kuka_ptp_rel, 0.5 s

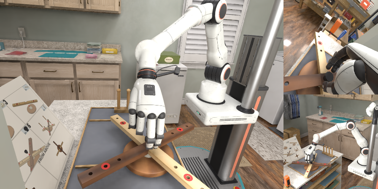R joints -31 26 93 28 53 -94, 544 426 99, 2 -1 -100, 9 100 -1, 40, tips 21 36 177, 33 97 178, 9 97 178, -14 57 93, -30 55 85. Torso joints 483. Camera 672 878 448, -17 -91 -39, -98 16 6

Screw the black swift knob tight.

PTP_REL {A1 0.41, A2 17.46, A3 -28.17, A4 -22.39, A5 44.12, A6 -43.97}
GRIP(40.0)
